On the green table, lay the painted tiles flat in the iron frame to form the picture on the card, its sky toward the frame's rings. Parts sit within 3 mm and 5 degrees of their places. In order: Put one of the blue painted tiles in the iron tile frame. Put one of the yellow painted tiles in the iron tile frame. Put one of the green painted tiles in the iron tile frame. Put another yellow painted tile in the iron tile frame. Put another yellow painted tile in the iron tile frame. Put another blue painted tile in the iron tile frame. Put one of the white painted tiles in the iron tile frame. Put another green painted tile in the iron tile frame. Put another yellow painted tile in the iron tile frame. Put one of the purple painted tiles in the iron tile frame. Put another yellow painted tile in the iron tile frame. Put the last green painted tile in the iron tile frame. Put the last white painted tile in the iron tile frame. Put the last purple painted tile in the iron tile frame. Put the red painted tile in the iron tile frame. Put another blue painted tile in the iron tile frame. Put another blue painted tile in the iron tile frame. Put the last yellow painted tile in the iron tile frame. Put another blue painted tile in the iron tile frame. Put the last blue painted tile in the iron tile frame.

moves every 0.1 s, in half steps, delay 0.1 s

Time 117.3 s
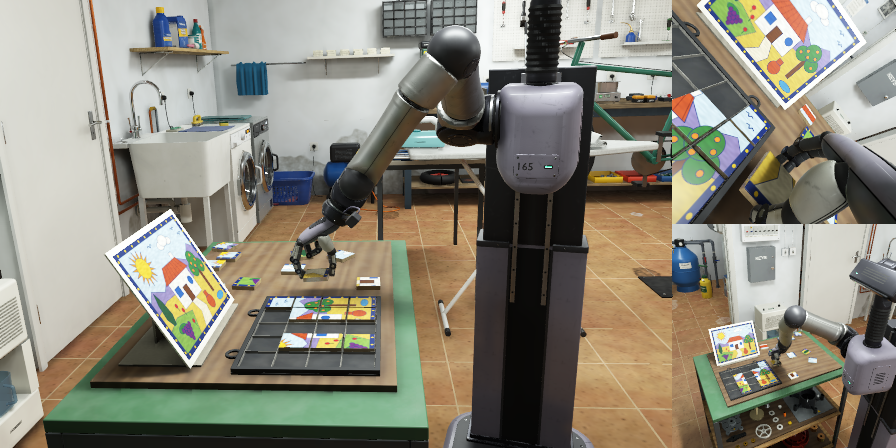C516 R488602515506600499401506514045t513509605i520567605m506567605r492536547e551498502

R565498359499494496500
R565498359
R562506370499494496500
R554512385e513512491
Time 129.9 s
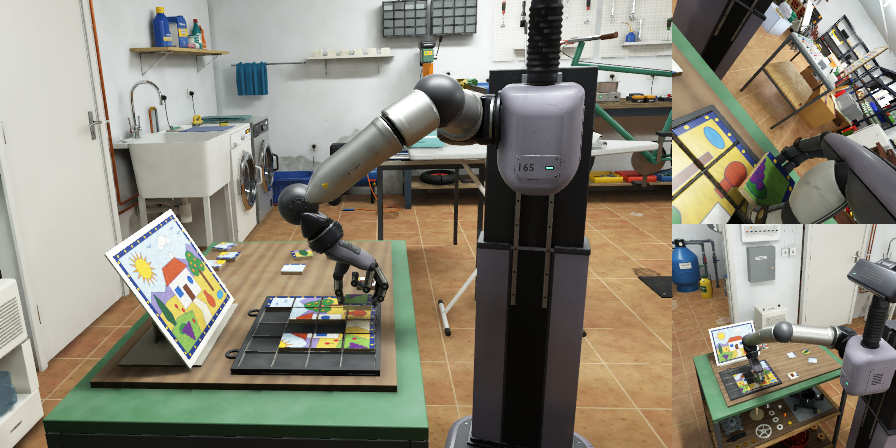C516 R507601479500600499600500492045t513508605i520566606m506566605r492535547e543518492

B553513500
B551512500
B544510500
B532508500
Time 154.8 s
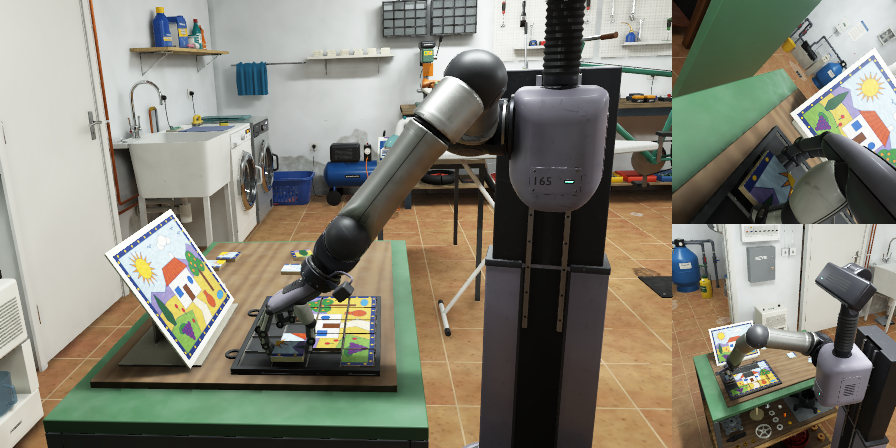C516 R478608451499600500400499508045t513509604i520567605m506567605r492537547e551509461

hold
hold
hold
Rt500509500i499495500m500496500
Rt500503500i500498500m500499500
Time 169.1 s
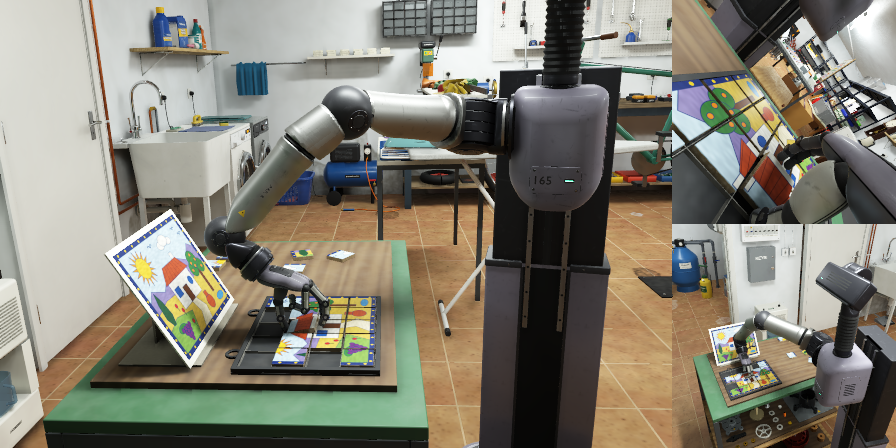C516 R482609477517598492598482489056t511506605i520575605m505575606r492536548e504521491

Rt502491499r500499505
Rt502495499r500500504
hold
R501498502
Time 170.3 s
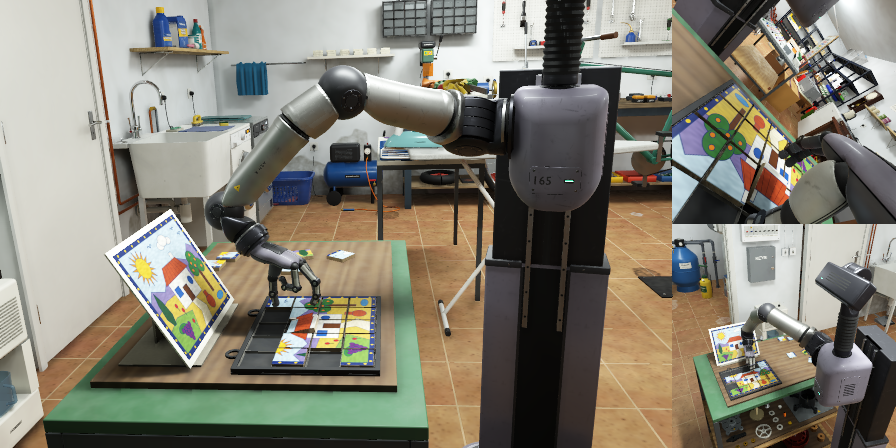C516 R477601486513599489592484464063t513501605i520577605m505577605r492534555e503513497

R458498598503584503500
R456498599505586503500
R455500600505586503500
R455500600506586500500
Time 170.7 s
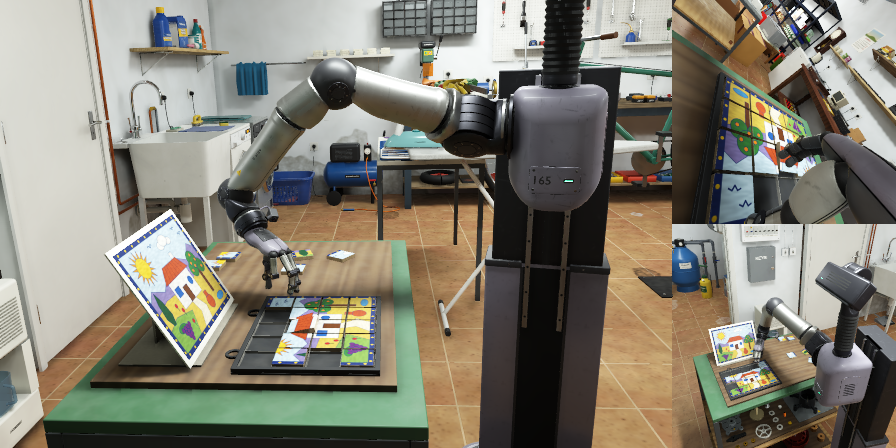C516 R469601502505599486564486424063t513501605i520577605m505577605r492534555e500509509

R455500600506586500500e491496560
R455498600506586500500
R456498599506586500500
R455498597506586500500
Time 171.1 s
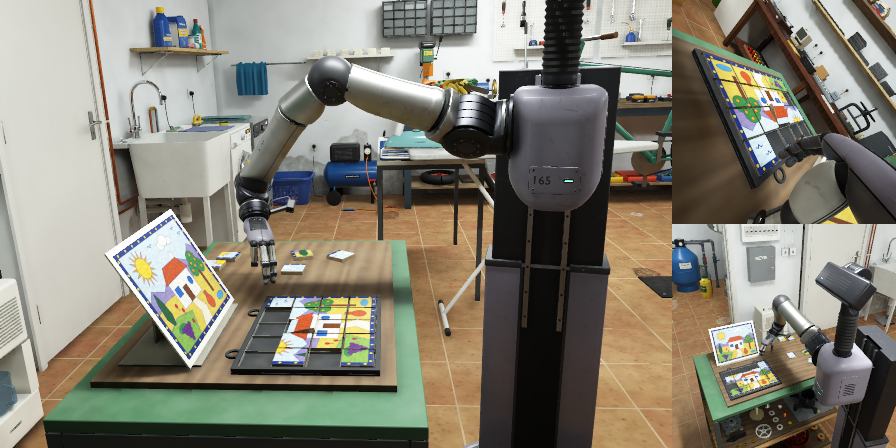C516 R461601519499599489518489402063t513501605i520577605m505577605r492534555e499508519

R452500597504586499500
R452498597506586498500
R452498597506586498500
R453498599506586498500e498506528
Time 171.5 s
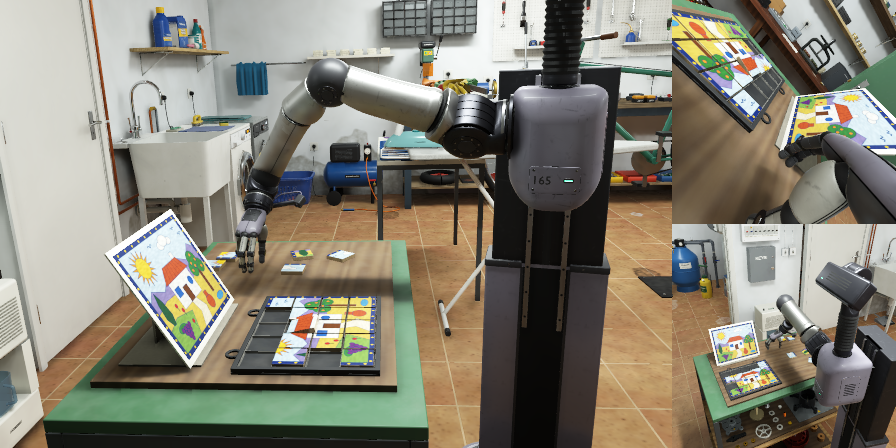C516 R452601536496600493467492406063t513501605i520577605m505577605r492534555e498509524

R453498599503586497500
R452498597503586497500
R452498597502586496500
R452498597502586496500
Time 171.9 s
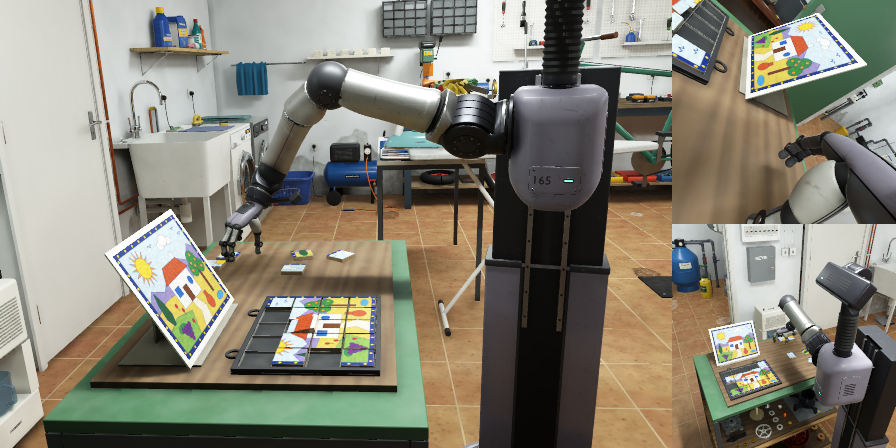C516 R444601554496600497425495434063t513501605i520577605m505577605r492534555e498511529

R452500597502586496500
R451504596502586496500
R455512589502580496500
R459518578500570497500
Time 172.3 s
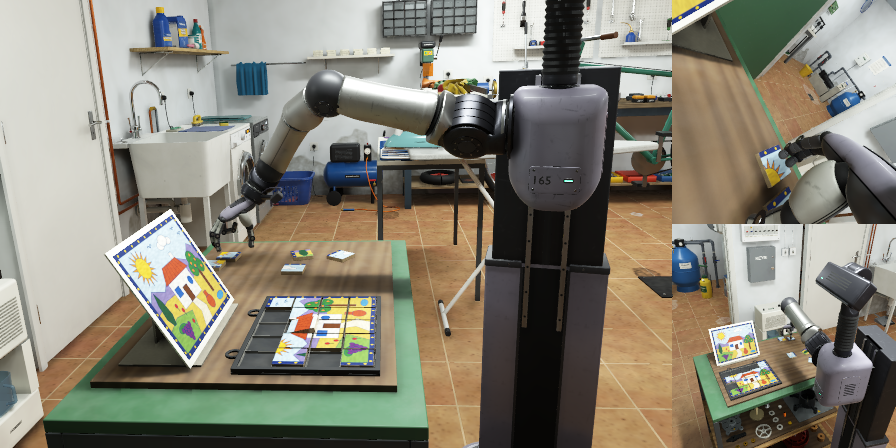C516 R436602571499600499402498479063t513501605i520577605m505577605r492534555e497514531

R467524563502556499500
R476524545502542499500
R485516526
R494508511501512502500
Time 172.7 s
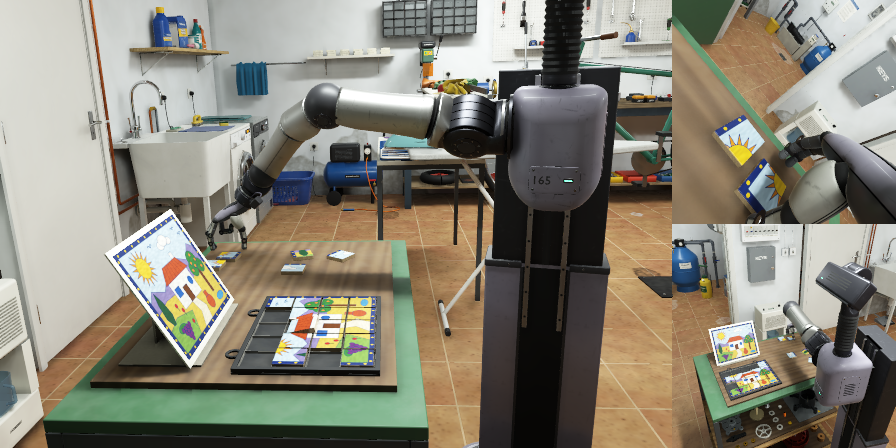C516 R430606581500600499401500511063t513501605i520577605m505577605r492534555e496521535

R498500501501504502500
hold
hold
hold
R503512497
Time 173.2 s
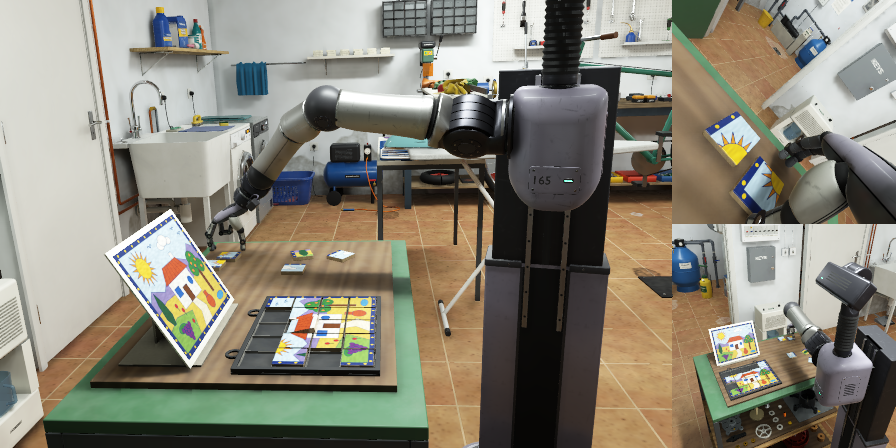C516 R430607582500600500401500514063t513501605i520577605m505577605r492534555e496522536

R503524497502498499500
R503528497
R502522499
R502512499
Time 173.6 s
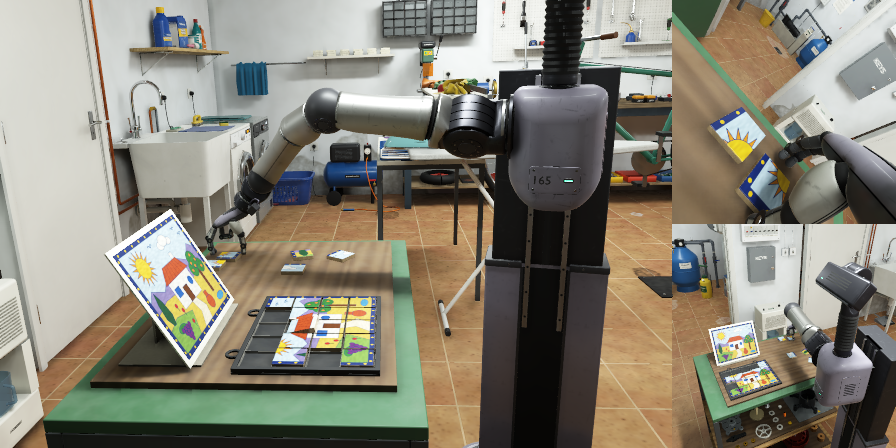C516 R430610582500600500401500514063t513501605i520577605m505577605r492534555e496523538

hold
hold
hold
Rt500504500i500495500m500496500
Rt500511500i500489500m500488500
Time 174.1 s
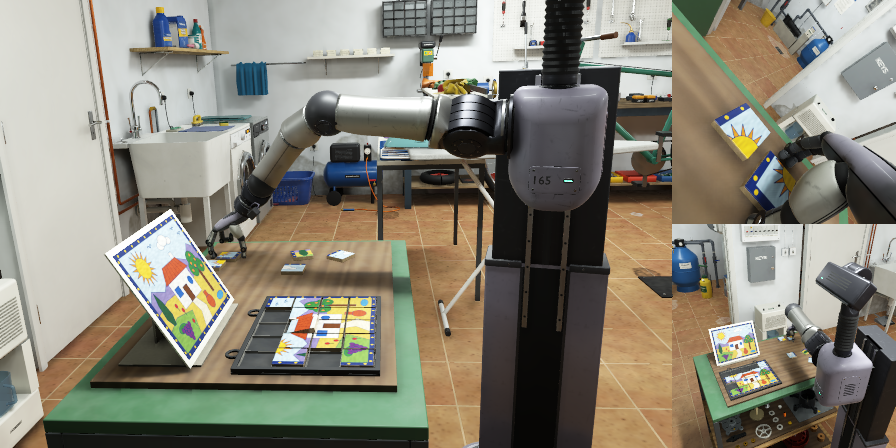C516 R430612582500600500401500513063t513501605i520577605m505577605r492534555e496524538

Rt500508500i500493500m500492500
Ri500498500m500498499
Rt500508499i500496500m500498499r500500498
Rt500511499i500494500m500496499
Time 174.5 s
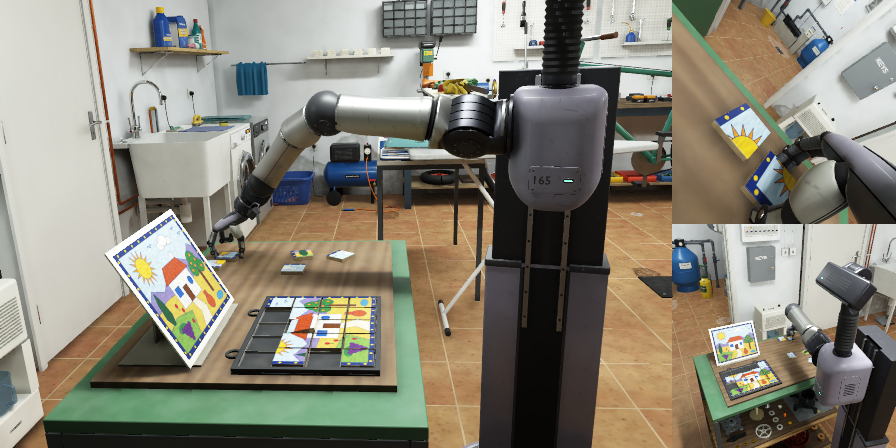C516 R430612582500600500401500513049t513509605i520570605m505570605r492534555e496524538

Rr500500497
Rt501511499i499492499m500493499
Rr500500498
R503486497r500500498
R505474496500502500500t501512499r500500498
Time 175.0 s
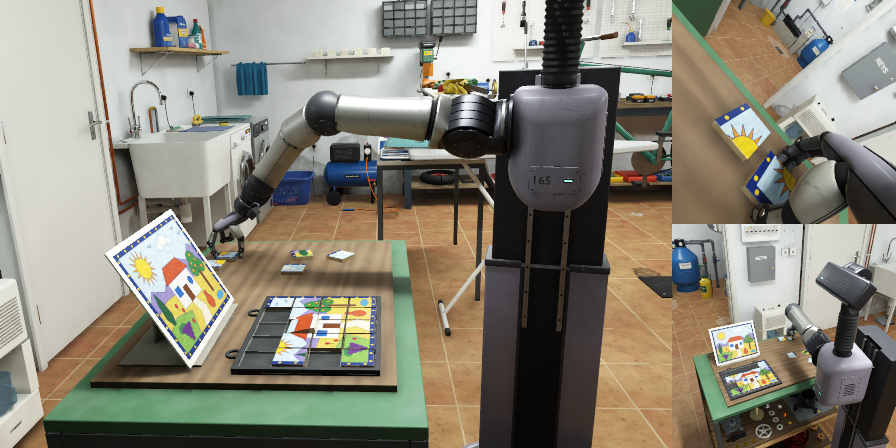C516 R430612582500600500401500513045t513510604i520568605m506568605r492534552e496524538

R513462481500510500500e501464473
R521456460500520500500r500500498
R535458430500536500500
R546462407500550500500
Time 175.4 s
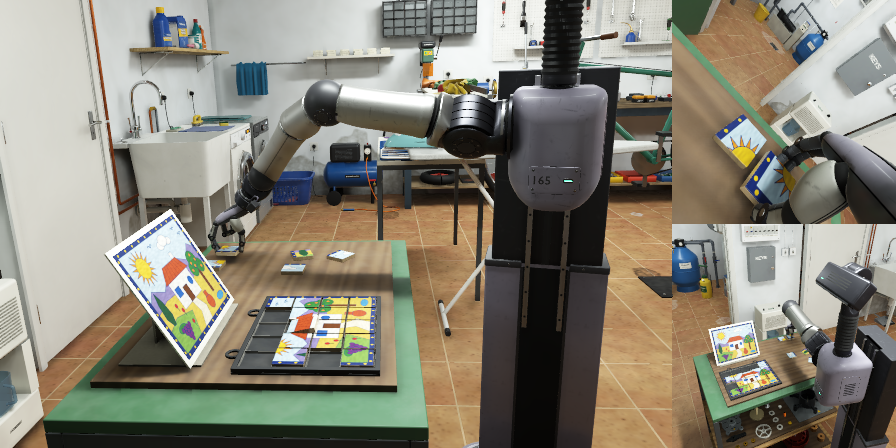C516 R432606578500600500402500521045t513510605i520568605m506568605r492534550e496519534

R558472384499562498500r500501498
R565482370499568496500
R568490362499572496500
R568496359499574496500
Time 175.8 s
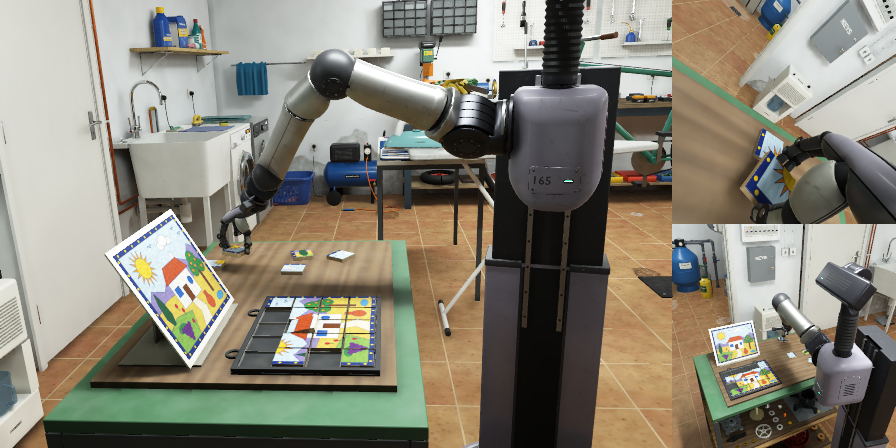C516 R440601559500600499416501554045t513510605i520568605m506568605r492535548e500505517

R566498356499574496500i500494500r500501499
R561498354497572497500
R556498351497572497500
R549500349497570497500e518498460
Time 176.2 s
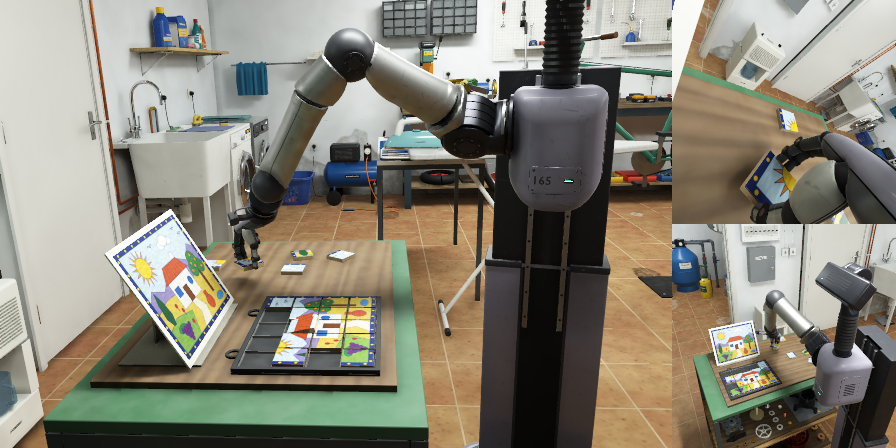C516 R451601535501600498446502584045t513510605i520568605m506568605r492536547e507497505

R542500347496566498500e510510462
R536500347496562498500e504522462
R528498346496556498500
R522498346496548498500
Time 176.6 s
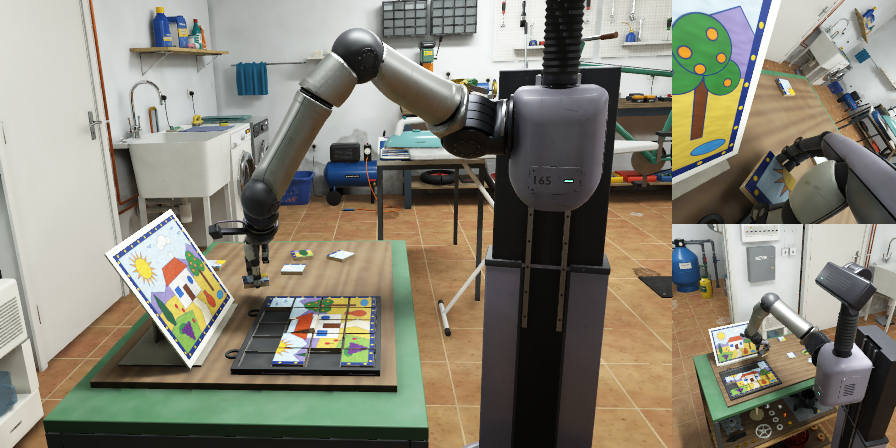C516 R457601509500600496482504598045t513510605i520568605m506568605r492536547e510498497

R517498345494538500500
R514498345494530500500
R515500347494520500500e508560451
R518500350494512500500
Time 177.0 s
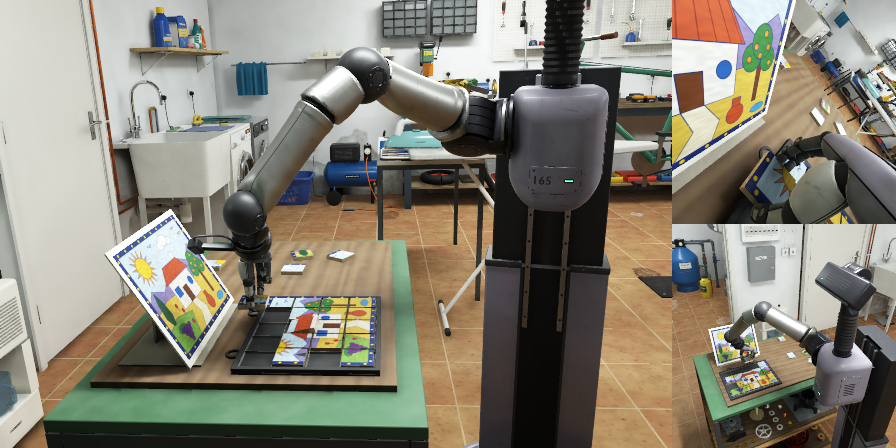C516 R460601483499600494504506600045t513510605i520568605m506568605r492536546e511506488

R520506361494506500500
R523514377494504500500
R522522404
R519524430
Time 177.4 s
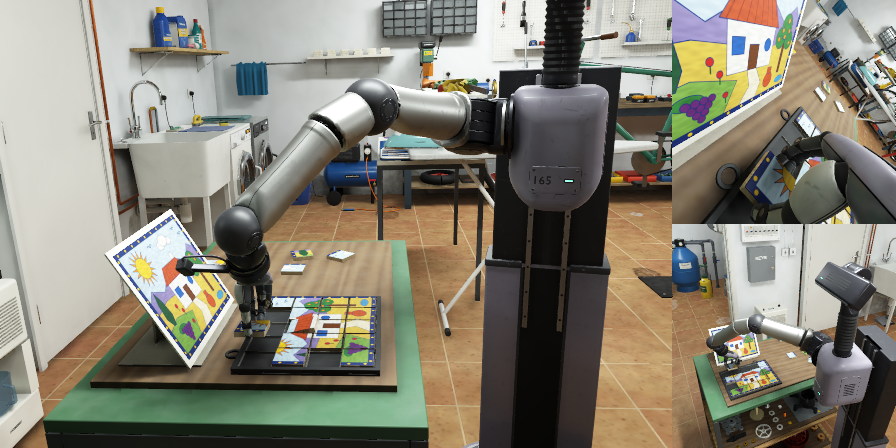C516 R463603459499600492509508599045t513510605i520568605m506568605r492536546e514518479

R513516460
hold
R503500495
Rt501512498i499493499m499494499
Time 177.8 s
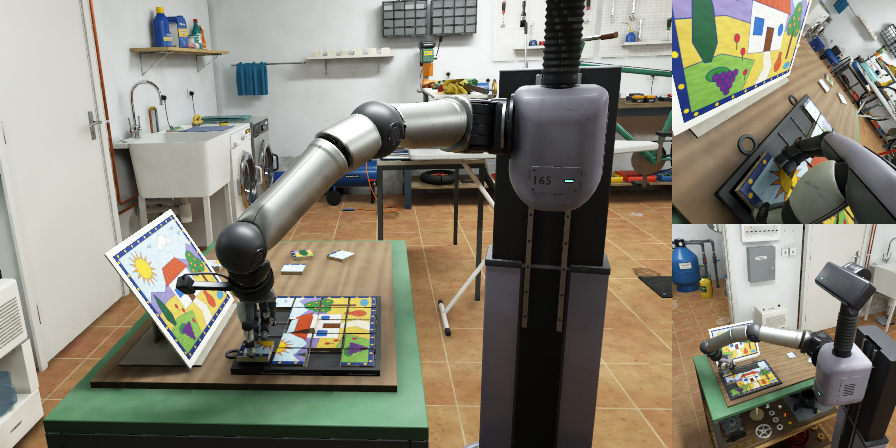C516 R465606452499600491509509599036t513516604i520565605m506565604r492536546e515527476

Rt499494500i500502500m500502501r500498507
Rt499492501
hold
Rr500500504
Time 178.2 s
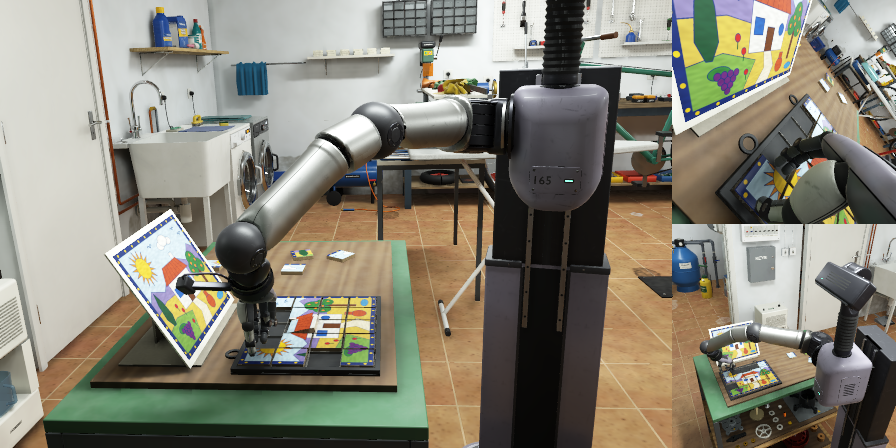C516 R465606452499600491509509599037t513515604i520564605m505565605r492534552e515527476

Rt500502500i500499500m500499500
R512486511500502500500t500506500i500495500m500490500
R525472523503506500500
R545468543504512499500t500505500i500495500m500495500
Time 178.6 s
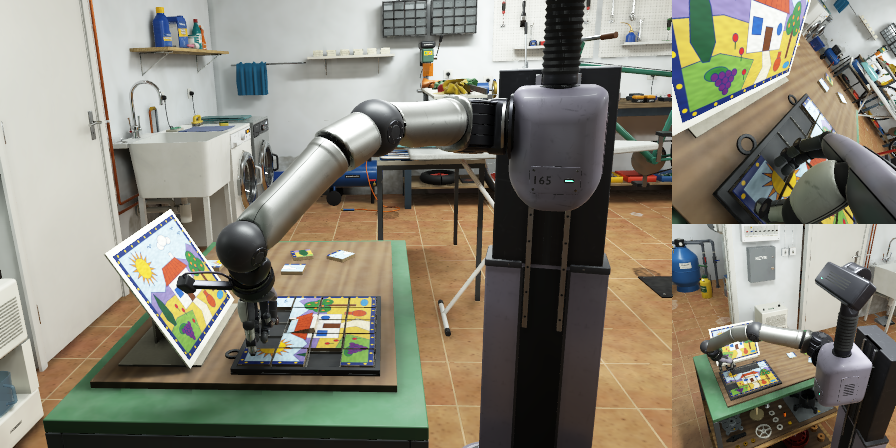C516 R465605453499600491509509599032t513517604i520562605m505561605r492534555e515526476

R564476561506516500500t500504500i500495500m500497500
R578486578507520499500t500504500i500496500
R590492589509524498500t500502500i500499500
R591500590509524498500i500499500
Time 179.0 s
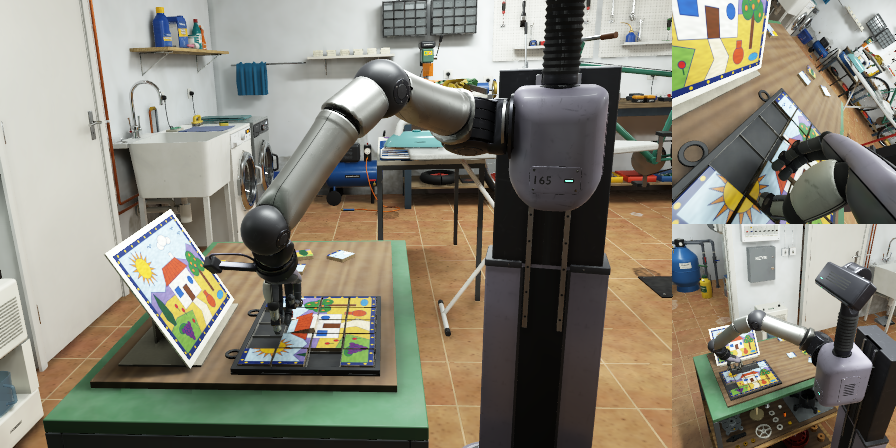C516 R476602463499600494519506598022t513521605i520557605m505556605r492534555e518511477

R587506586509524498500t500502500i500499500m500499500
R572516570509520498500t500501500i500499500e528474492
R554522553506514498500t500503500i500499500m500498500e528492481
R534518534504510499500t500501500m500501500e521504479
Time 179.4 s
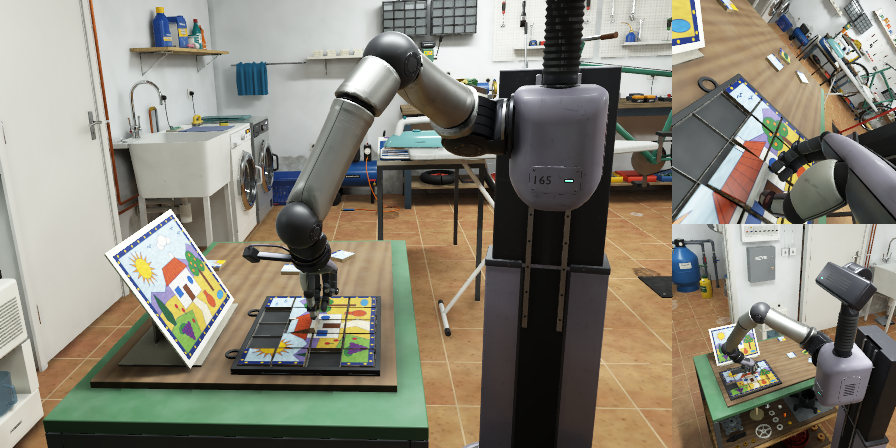C516 R489603477499600499531502595020t513523605i520556605m505555605r492534555e522501479

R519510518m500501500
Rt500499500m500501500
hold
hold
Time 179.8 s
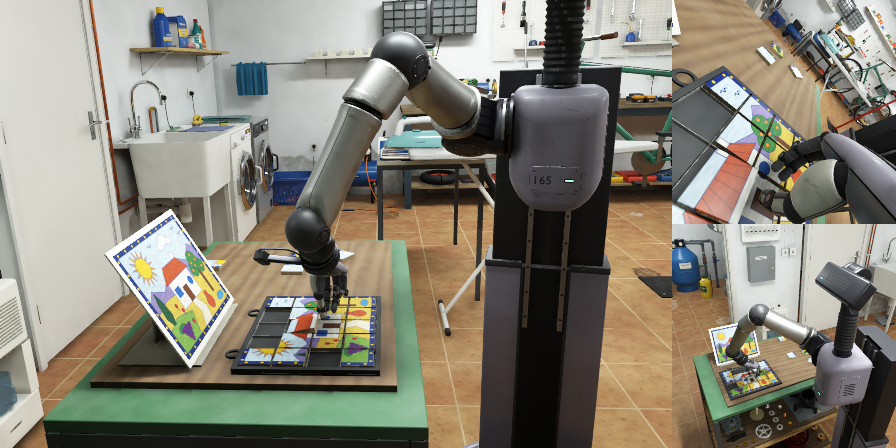C516 R492605480500600500534500594019t513524605i520556605m505556605r492534555e525501476

hold
R502506499500498500500
R500514500
R498516501
R498512501
